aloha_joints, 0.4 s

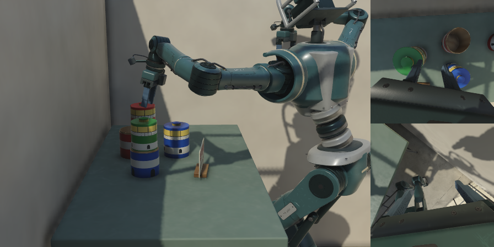R joints -6 120 27 114 -55 95 -146, 340 -341 335, 0 0 -100, 0 -100 0, 110. L joints 115 81 -100 103 -93 94 -134, 435 459 243, 22 11 -97, 42 -91 -1, 48. Torso joints 310. Base. Camera -719 1555 602, 64 -72 -27, -75 -66 0
[2.010, 1.412, -1.744, 1.801, -1.629, 1.643, -2.335, 0.44, -0.097, 2.090, 0.480, 1.982, -0.952, 1.660, -2.548, 1.00, 0.310, 0.000, 0.000, 0.000]

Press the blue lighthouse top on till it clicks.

[2.011, 1.415, -1.744, 1.802, -1.629, 1.642, -2.336, 0.44, -0.096, 2.091, 0.480, 1.983, -0.951, 1.660, -2.547, 1.00, 0.310, -0.007, 0.017, 0.147]
